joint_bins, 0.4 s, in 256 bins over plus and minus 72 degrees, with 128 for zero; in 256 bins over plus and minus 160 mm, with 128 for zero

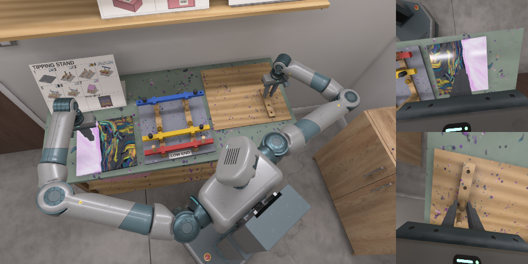R joints 88 101 -81 120 -86 96 -134, 349 -586 64, 0 0 -100, 46 89 0, 28. L joints 116 44 -108 84 108 -93 10, 659 334 184, 0 0 -100, 46 89 0, 0. Torso joints 605. Base. Camera -43 283 1228, 35 -30 -89, -63 -77 1

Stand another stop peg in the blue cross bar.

128 128 128 129 127 129 129 0 128 128 128 128 128 128 128 1 128 128 128 128
